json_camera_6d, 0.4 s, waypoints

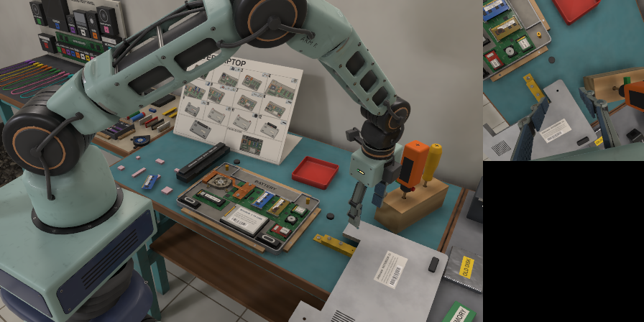R 293 112 914, 9 74 67, 77 -48 42, 74. Base. Camera 709, -2 -83 -56
{"arm": {"position": [0.293, 0.112, 0.914], "rotation": [-0.632, -0.474, 0.614, 0.770, -0.476, 0.425], "gripper": 0.074}, "base": [0.000, 0.000, 0.000]}

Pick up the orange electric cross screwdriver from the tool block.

{"arm": {"position": [0.305, 0.075, 0.897], "rotation": [-0.251, -0.660, 0.708, 0.959, -0.268, 0.091], "gripper": 0.074}, "base": [0.000, 0.000, 0.000]}
